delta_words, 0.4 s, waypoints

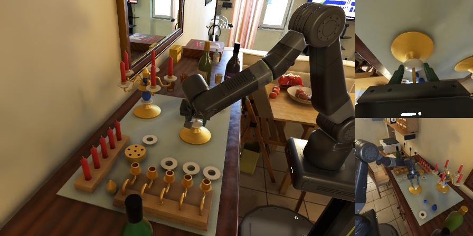R 98 492 739, 12 86 49, -97 0 25, 53. Base. Camera 563, 2 54 84, 100 -4 0

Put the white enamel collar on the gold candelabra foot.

R left 1 up 3 near 2 open 13
